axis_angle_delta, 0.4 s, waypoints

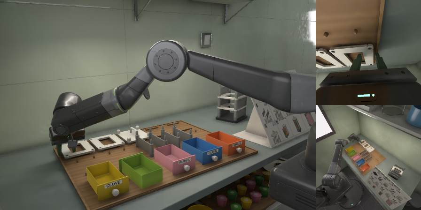R 770 463 33, 53 -4 -85, 9 100 0, 40. Base. Camera -141 702 410, 79 -57 -24, -59 -80 -3

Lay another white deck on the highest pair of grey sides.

position: -0.1 0.0 0.1; gripper: 0.0
